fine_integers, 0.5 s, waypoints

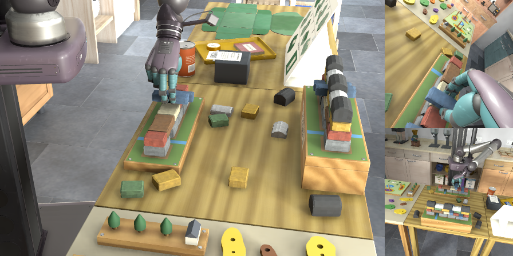R 368 -73 92, 1 0 -100, -26 -96 0, 20, tips 14 27 124, 23 62 126, 6 63 125, -10 43 56, -22 42 51. Base. Camera 332 -1174 627, 7 87 -49, 100 -8 0
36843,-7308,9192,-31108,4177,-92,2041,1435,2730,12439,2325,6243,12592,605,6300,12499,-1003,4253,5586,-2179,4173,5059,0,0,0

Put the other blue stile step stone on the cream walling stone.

36892,-7330,8218,-31096,4249,-92,653,1929,5805,11243,2094,4475,11966,503,4972,11992,-1003,4353,5586,-2125,4132,5144,-27,-55,0
